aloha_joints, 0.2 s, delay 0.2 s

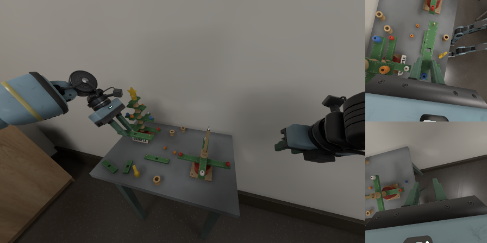R joints 150 70 -106 138 -102 87 81, 441 -310 1012, 47 -13 -87, -25 -97 1, 34. L joints 124 45 -92 79 -59 83 -72, 568 222 967, -12 -48 -87, -97 25 0, 23. Torso joints 383. Base. Head 0 38. Camera 209 0 1298, 79 0 -62, 0 -100 0
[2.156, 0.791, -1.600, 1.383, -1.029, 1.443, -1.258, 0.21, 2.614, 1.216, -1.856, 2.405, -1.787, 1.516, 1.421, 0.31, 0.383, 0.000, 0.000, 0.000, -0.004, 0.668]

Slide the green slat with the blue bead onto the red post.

[2.225, 0.669, -1.553, 1.458, -1.015, 1.428, -1.035, 0.00, 2.608, 1.217, -1.860, 2.406, -1.793, 1.512, 1.423, 0.31, 0.385, 0.000, 0.000, 0.000, -0.003, 0.668]
